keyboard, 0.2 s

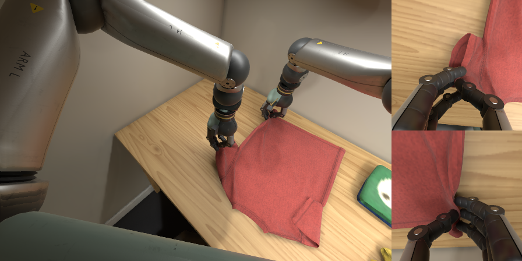R 336 556 520, 2 100 9, -77 -4 64, 0, tips 0 -6 142, 23 6 145, 0 11 146, -23 4 144. L 85 505 334, 2 100 -2, 77 -2 -64, 0, tips 0 6 144, 23 5 144, 0 -11 149, -23 5 144. Base. Head 10 52. Camera 599, 0 79 61, 100 0 0

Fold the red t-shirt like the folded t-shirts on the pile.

R> d6 r7 s6 i1 j1 ring 0 -1 0 L> d16 r19 s14 middle 0 1 0
